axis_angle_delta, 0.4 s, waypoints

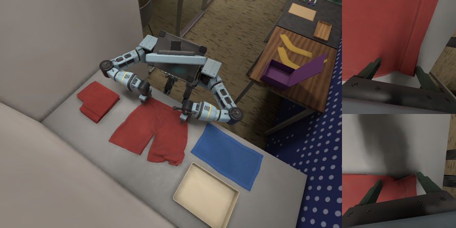R 365 -129 808, -9 -6 -99, -100 -1 9, 93. L 372 215 813, -6 0 -100, -100 1 6, 93. Base. Camera 870 302 1907, -40 -16 -90, -45 89 4

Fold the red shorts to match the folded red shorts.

right position: 0.5 -0.2 7.9; rotation: 0.15 -0.08 0.99 13.0
left position: 1.4 0.8 9.0; rotation: 0.03 -0.08 1.00 12.8
base: 0.0 0.0 0.0
